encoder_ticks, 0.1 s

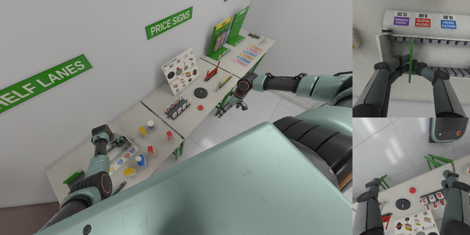R joints -32 88 105 79 -60 -73, 356 -509 290, 0 0 -100, 0 100 0, 126, tips 0 -75 146, 12 74 147, -12 74 147. L joints 24 0 50 1 -71 -67, 531 228 82, 4 -2 -100, -39 92 -3, 0, tips 0 7 143, 12 -8 146, -12 -8 145. Torso joints 945. Base. Camera 112 -31 911, 47 -21 -86, -42 -91 0
1689,3045,3239,2947,1362,1216,126,0,-75,146,12,74,147,-12,74,147,2320,2044,2614,2059,1236,1285,0,0,7,143,12,-8,146,-12,-8,145,945,0,0,2048

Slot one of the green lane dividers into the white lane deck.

1712,3018,3238,2929,1333,1210,126,0,-75,146,12,74,147,-12,74,147,2341,2047,2548,2066,1277,1281,0,0,-11,133,12,11,136,-12,11,136,945,0,0,2048
